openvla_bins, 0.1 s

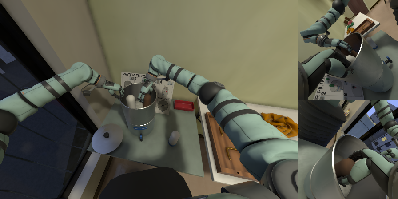R -17 -5 590, 0 68 73, -70 52 -49, 54, tips 13 6 105, 18 72 106, 3 72 105. L -164 -11 554, 13 66 74, -98 21 -2, 0, tips 13 -35 104, 18 -44 105, 3 -44 105. Base. Camera 727, 1 -68 -73

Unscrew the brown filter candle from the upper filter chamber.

128 128 128 127 156 158 179 128 128 128 128 128 128 128 129 128 129 128 128 128 128 128 0 128 128 128 128 128 128 128 128 128 128 128 128
